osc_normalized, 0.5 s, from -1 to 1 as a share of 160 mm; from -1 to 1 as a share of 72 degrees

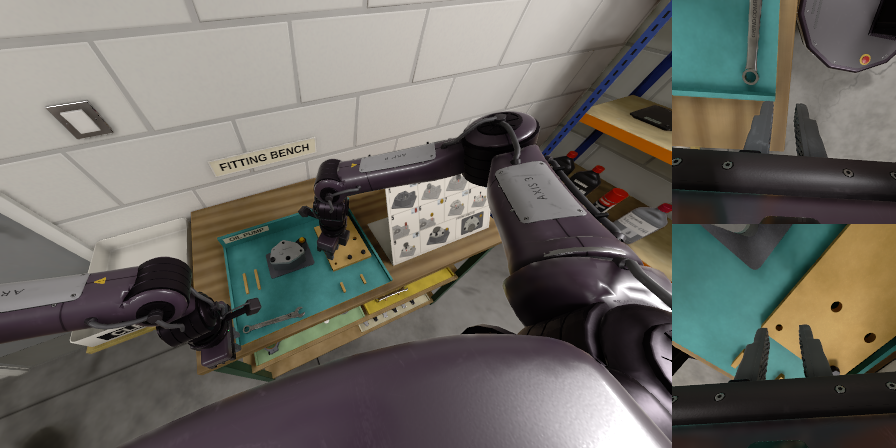R 471 -114 885, 0 1 -100, 78 -62 0, 28. L 292 180 898, 0 0 -100, -100 -9 0, 20. Base. Camera 128 -20 1489, 58 -18 -79, -29 -96 0

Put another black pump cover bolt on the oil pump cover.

[-0.053, -0.318, -0.061, -0.001, 0.000, -0.043, 0.48, -0.001, -0.004, 0.001, 0.000, 0.000, 0.000, 0.64, 0.000, 0.000, 0.000]
